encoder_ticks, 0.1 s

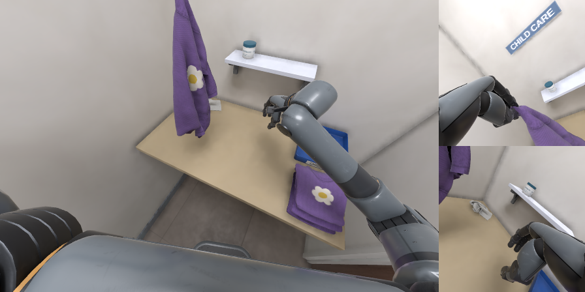R joints 31 41 -30 125 28 -84 48, 574 -117 248, 13 9 -99, 98 14 14, 42, tips 17 17 123, 26 76 125, 6 76 124, -15 76 121. L joints 113 91 -74 123 73 -67 62, 572 178 600, 46 -3 -89, -88 8 -46, 0, tips 16 -39 124, 24 -55 125, 6 -51 126, -13 -48 121. Torso joints 684. Base. Head 8 52. Camera 125 10 632, 61 8 -79, 14 -99 0
2395,2520,1706,3475,2361,1087,2592,42,17,17,123,26,76,125,6,76,124,-15,76,121,3334,3081,1212,3447,2883,1288,2749,0,16,-39,124,24,-55,125,6,-51,126,-13,-48,121,684,0,0,2048,2138,2640

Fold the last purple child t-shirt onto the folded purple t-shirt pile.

2395,2520,1706,3475,2361,1087,2592,41,17,18,123,27,76,124,6,76,124,-16,76,121,3334,3081,1212,3448,2884,1289,2749,0,23,-80,100,22,-29,112,6,-36,118,-12,-48,120,684,0,0,2048,2138,2640
